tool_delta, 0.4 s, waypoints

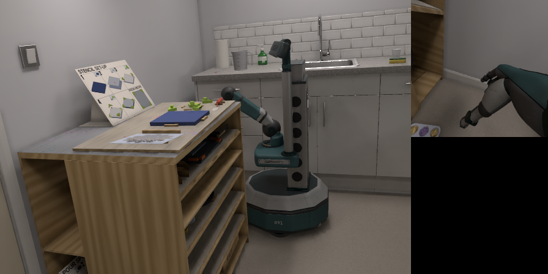R -146 908 2237, -25 93 -28, -84 -6 55, 68, tips 15 -10 124, 15 103 124, 6 43 74. Base. Camera 1227, -3 28 96, 100 9 0

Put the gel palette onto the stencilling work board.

R477464648505509505502t500497500i500502499m500500500
